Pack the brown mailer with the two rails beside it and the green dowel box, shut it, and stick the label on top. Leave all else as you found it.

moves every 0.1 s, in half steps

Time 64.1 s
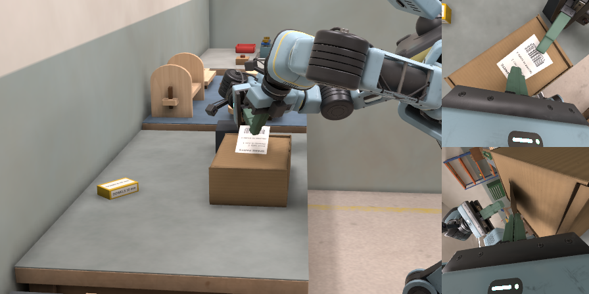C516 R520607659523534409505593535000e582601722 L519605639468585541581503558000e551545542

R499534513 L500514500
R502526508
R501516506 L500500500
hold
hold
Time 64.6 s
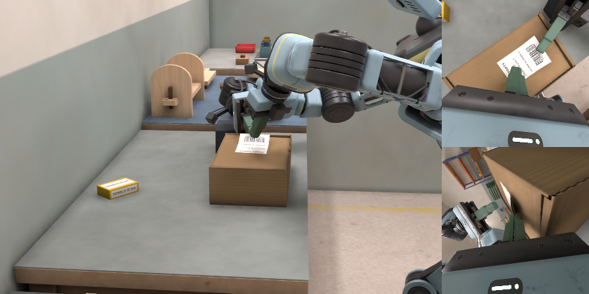C516 R520611660523533409504593535000e583603723 L519606639468585541581503558000e550546542

hold
hold
hold
R500500502
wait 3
L498512500
L496526501500502500500
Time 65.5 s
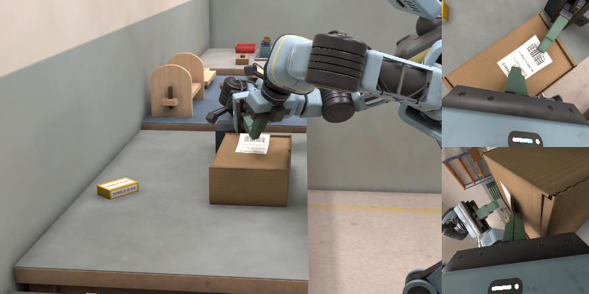C516 R520611660523534409504593535000e583603723 L519608639468585541581503558000e550546542

L496538499500504500500
L498540499
L498532500
R500498502 L500522500
R500494502 L500516500
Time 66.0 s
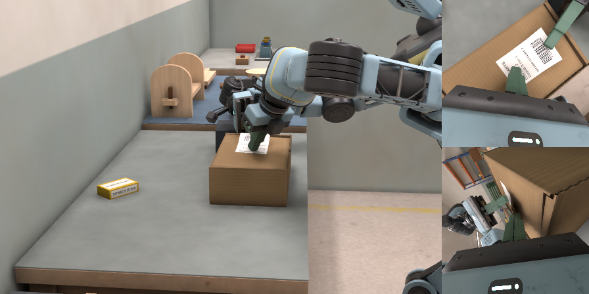C516 R520611660522534409504593535000e583603723 L518614639468585542582503557000e549550543

R499490502500500498514
R499492502
R499494504
R497496511
R493494522 L500512500
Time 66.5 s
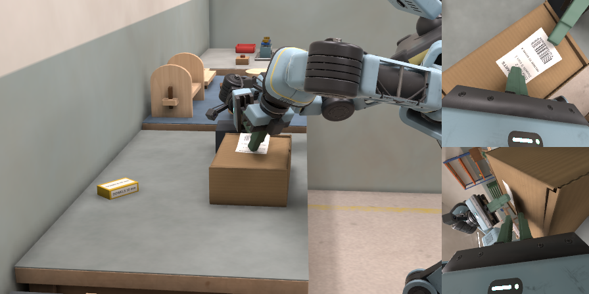C516 R520609662523533408505593535014e583602723 L518614639468585542582503557000e549550543

R490488533 L500498500
R489478538 L501484504500500498515
R491456537 L503478520
R492436533 L507482535500500500534e487490530
R493428529 L509488553e479492549
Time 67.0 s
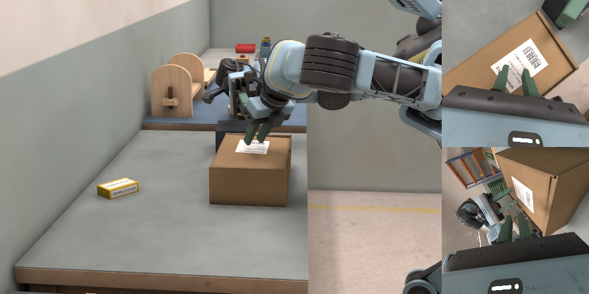C516 R518598672523533408505594535014e581595726 L519611645468585542582503557037e548547546

R493430522502500500500 L509492562500500500517
R496448517 L508508548
R499466511 L504524526
R499486504 L500530508
L500526500
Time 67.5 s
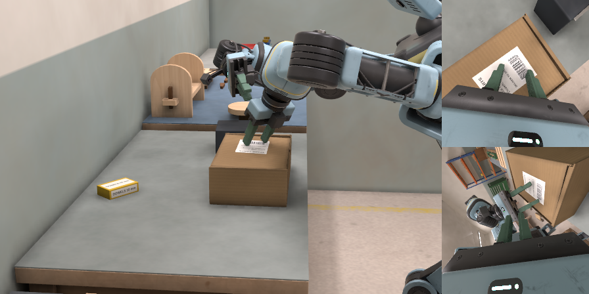C516 R517587675523534409505593536014e579587727 L520614653468585542582503557046e544547557

hold
hold
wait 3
R498502499
hold
hold
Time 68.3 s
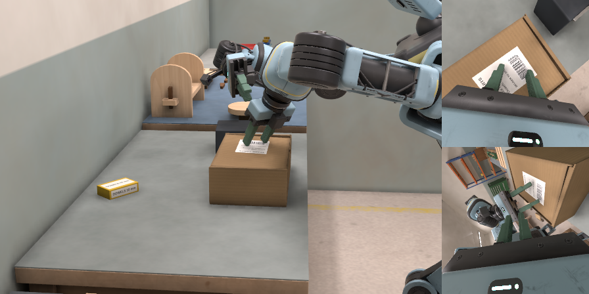C516 R517588675523534409505593536014e579587727 L520614653468585543582503557046e544548556

hold
R498500500500500500519 L501496498
R498500500500500500537 L502474493498500499507
L511448479
R502500500500500500536 L521436460500500500508e527478452
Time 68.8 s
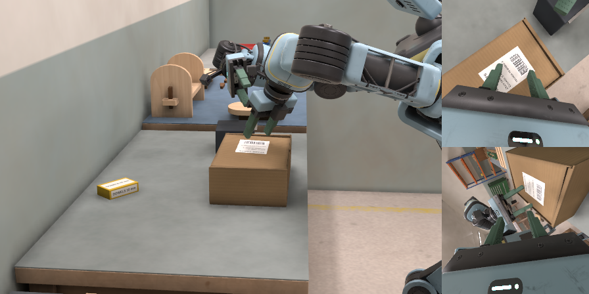C516 R517588675523534409505593536048e579586727 L521609651468585542582503557053e546544554

L528434448e533482442
R500500500 L529436443498500500507e536484439
L528440448
L525448452
L518462465
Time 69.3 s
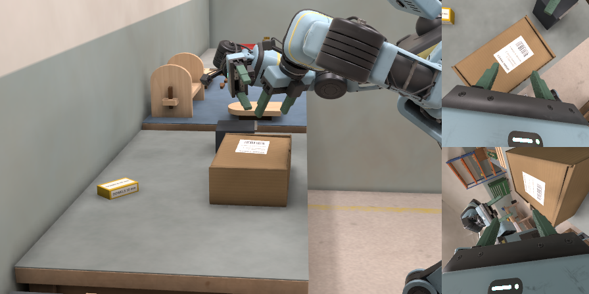C516 R517588675523534409505593536070e579586727 L529591636468585542582503557068e555540538

L511476479
L506490490
L501498498500500500503
hold
hold
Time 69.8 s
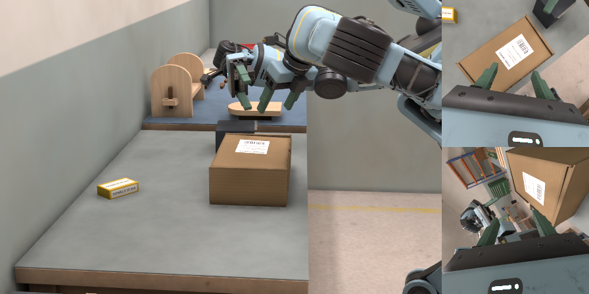C516 R517588675523534409505593536070e579586727 L530589634468585542582503557071e558540535

hold
hold
hold
hold
hold
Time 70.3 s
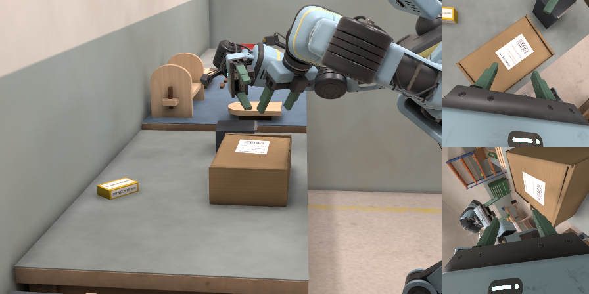C516 R517588675523534409505593536070e579586727 L530589634468585541582503557071e558540535

hold
hold
hold
hold
hold
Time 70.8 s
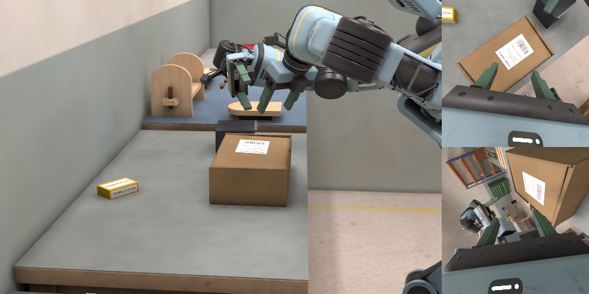C516 R517588675523534409505593536070e579586727 L530589634468585541582503557071e558540535

done
